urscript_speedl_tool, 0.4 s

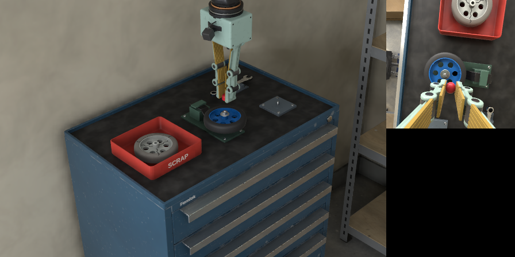R 63 882 1570, 0 100 2, -65 -1 76, 22. Camera 1001, -2 54 84, 100 3 0

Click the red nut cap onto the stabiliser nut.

speedl(in_tool([0.041, -0.035, 0.037, 0.00, 0.00, 0.00]), a=5)
rq_move(255)
